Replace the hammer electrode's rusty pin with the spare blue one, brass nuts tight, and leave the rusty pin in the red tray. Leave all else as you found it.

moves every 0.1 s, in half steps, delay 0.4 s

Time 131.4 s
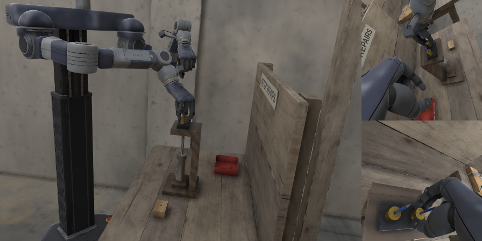C517 R503586520500600500580500439015t515531625i524561626m506562626r490540566l479539559e420531487 L499554585500600500478500598005t515468624i515439625m506456574r491460566l478461559e481561659

R498496498498558500500t505519494i498492498m499490496l500500498e530500566
R496496500498540500500r500500497l500500498
Rl500500498
Rt507519493r500501497l500501498
hold
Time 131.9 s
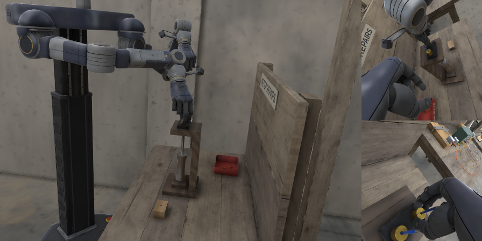C517 R504586520500600500525500403013t513533624i524559624m506561625r490540561l479540555e430532504 L499555585500600500478500598005t515468624i515439625m506456574r491460566l478461559e480561659

Rt507518494
Rt503509498i499496499m500495499
Rt499500500i500501500m500501500r500499501l500499501
Rt500498500i500502500m500502500
Rt500498500i500503500m500503500
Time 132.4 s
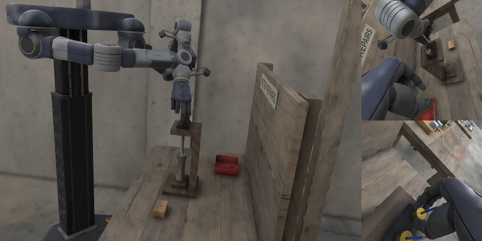C517 R503586520500600500508500400012t512533624i524559625m506562625r490541557l479540552e433532509 L499555585500600500478500598005t515468624i515439625m506456574r491460566l478461559e481561659

Rt501498500i500503500m500503500
hold
Rm500500499
Rt501499500i500502500r500500502l500500503
R496500500500486500500t502499500m501500500r500501505
R496500500500462500500t502499500l501499503
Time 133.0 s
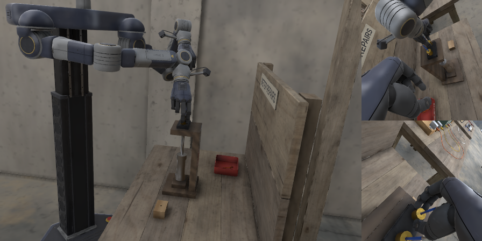C517 R503586520500600499508499400019t511530624i524562625m506565626r490540558l478539553e433532509 L499555585500600500478500598005t515468624i515439625m506456574r491460566l478461559e481561659

R496498498502438500500t502499500i500501500r500500504l501499503e472494436
R496498498502420500500t501500500r500500504l500500504
R496498500500420500500t501504500i500496500m500495500e457496429
R496498502500432498500
R496498502500472498500t500501500m500495500
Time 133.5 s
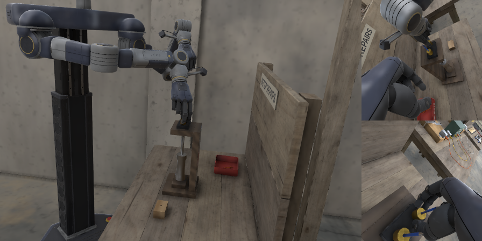C517 R504586521500600500527500404022t514528624i524565625m507566625r491541563l479539556e431532505 L499555585500600500478500598005t515468624i515439625m506456574r491460566l478461559e481561659

R498498500500522500500t500501500i499500500m500499500e513498519
R500498500500558500500t500509498i499497499m499496498r500500498l501500499
R498500500500580500500t501517495i499494498m499493497r499500497l501500497
R496500500500580500500m499493497e541504578
R496498498500568500500t503516495i499495499m500491496r500500497l501500497
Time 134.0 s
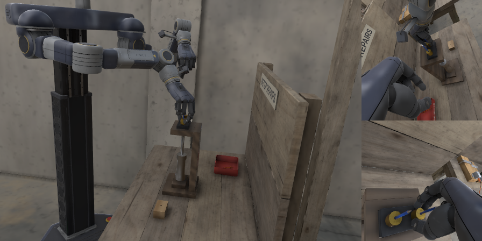C517 R503586520500600500569500428017t515529624i524562625m507562626r491541566l478539560e422531490 L499554585500600500478500598005t515468624i515439625m506456574r491460566l478461559e480561659

R496498498500546500500t504517494i499495498m500489495r500500497l501501497
Rt506517494
Rt507518494i499495498m499488495r500500497l500500498
Rl500500498
Rt507517494m499489495
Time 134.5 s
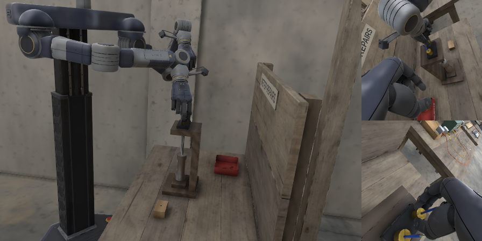C517 R504586521500600500512500401013t512533624i524559624m506562626r490540562l479539556e431532507 L499555585500600500478500598005t515468624i515439625m506456574r491460566l478461559e480561659

Rt503508498i499498499m500495498
Rt499500500i499500500m501501500r500500501l500500501
Rt500498500i500502500m501502500
Rt500497500i500503500m500503500
hold
hold
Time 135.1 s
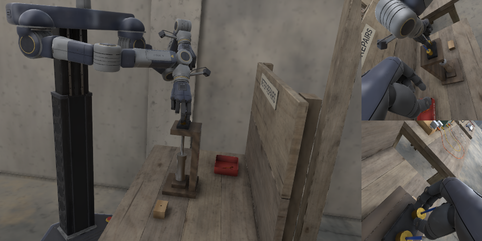C517 R503586520500600500508500400013t512533624i524559624m506562625r490540559l479540553e432532509 L499555585500600500478500598005t515468624i515439625m506456574r491460566l478461559e480561659

R498498502500488500500
R498498502500470500500
R496498500500450498500t501500500i500501500m500501500r500500502l501500502e479490447
R494498498500436498500t502499501i500502501r500500503l500500502 Lt500501500i500499500
R494498498500438500500t503495501i500507501m500504500r500501503 L496498500t500509500i500490500
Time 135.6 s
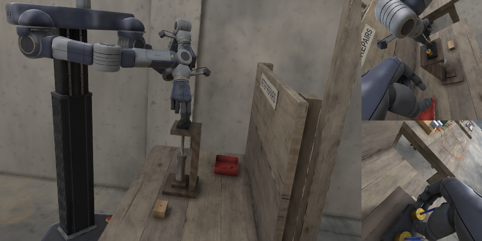C517 R503586520500600500509500400019t511529624i524562624m506565626r490540560l479540554e432532509 L499555585500600500478500598005t515468624i515439625m506456574r491460566l478461559e480561658

R496498500500446500500r500500503l500500502 L496498502t500517500i500482500
R498494502500464500500 L498498506t500524500i500476500
R498486502t501498500i500502500r500500502l500500502 L499498508t500527500i500474500
R498474502502498500500l500500502 L499500510t500527499i500474499
R496462500e500478498 L499500512t500520498i500481498
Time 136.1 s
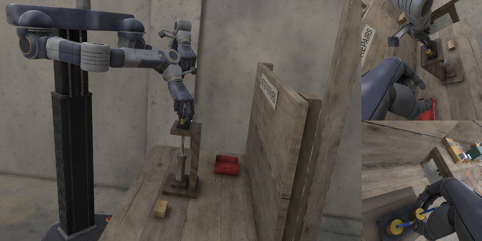C517 R503586520500600500556500417026t514527624i524566625m506568626r490541563l478540556e426531496 L499555585500600500478500598013t515473624i515434625m506456574r491460566l478461559e481561659

R496450498r500500501e500470500 L499498512
R496440498l501499501e500466502 L497498510
R496436496 L497498510
R496436496500498500500m500501500 L499498512
R493442486500492500500t500491500i500509500m500509500 L499498512
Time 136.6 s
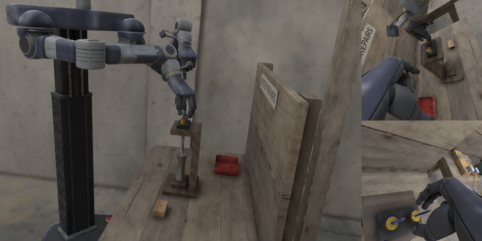C517 R503580521500600500565500424031t515524625i524570625m506570626r490541565l478540559e424528492 L500555587500600500478500598069t515510623i515395624m506456574r491460566l478461559e479562659

R492448472500488500500t500483500i500517500m500517500 L499498510
R489458457500480500500t500476500i500524500m500524500 L497498510
R488466441500472500500t500474499i500526500m500526500 L497498510e488500505
R488472431500468498500t500479498i500519499m500520499 L499498510
R485474429500466498500i500510498 L499500508
